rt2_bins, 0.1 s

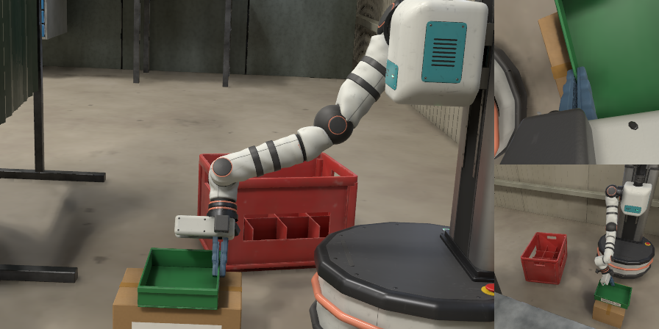R 451 -18 182, 0 52 -85, 100 0 0, 3. Camera 428 1570 816, -2 -97 -24, -100 1 4

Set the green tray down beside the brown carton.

0 128 128 128 128 128 128 156
